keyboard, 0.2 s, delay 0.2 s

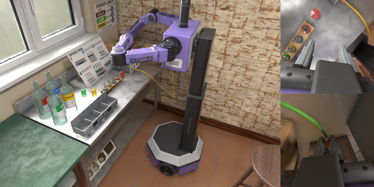R -153 901 1925, -29 96 -2, -7 -4 -100, 14. L -102 764 1475, -1 97 26, 100 0 2, 59. Base. Camera 1737, 0 59 81, 100 1 0

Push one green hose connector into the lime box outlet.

R> a8 f1 x14
